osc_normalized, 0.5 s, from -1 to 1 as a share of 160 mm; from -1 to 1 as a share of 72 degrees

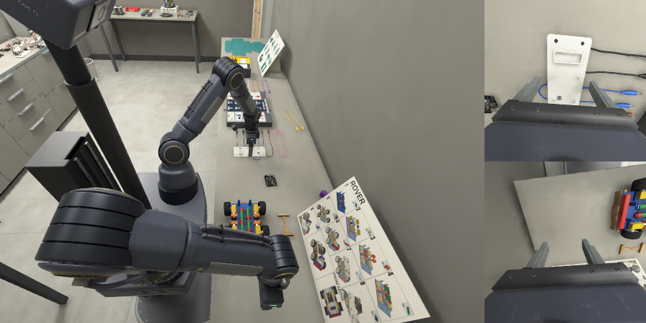R 359 -270 192, 0 0 -100, 2 100 0, 66. L 384 470 35, 0 0 -100, 0 100 0, 98. Base. Camera 263 -437 853, 7 70 -71, 100 -5 4

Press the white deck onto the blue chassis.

[0.000, 0.000, 0.000, 0.000, 0.000, 0.000, -0.20, -0.001, 0.000, -0.096, 0.000, 0.000, 0.000, -0.77, 0.000, 0.000, 0.000]
